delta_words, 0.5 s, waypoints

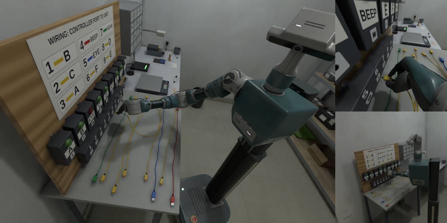R -203 692 755, -57 82 8, 14 -1 99, 3, tips 15 33 124, 16 57 126, 7 45 63, -10 42 56, -22 42 51. Base. Camera 1562, 10 65 76, 99 -15 0

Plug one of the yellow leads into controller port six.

R left 9 down 4 away 1 tipnear 1 ccw 2 close 3t501514495i503486494m500500500r500500500l500500500 B500500500
